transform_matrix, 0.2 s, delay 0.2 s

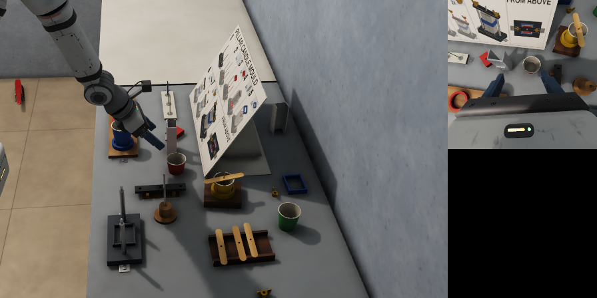R 545 250 916, 59 17 -79, 28 -96 0, 80. Base. Camera 580 -945 1821, 10 78 -62, 99 -8 6
matrix: 0.758 0.277 0.590 0.545 0.220 -0.961 0.168 0.250 0.613 0.003 -0.790 0.916; gripper: 0.080
base: 0.000 0.000 0.000

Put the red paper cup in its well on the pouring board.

matrix: 0.760 0.243 0.602 0.587 0.193 -0.970 0.148 0.234 0.620 0.003 -0.785 0.886
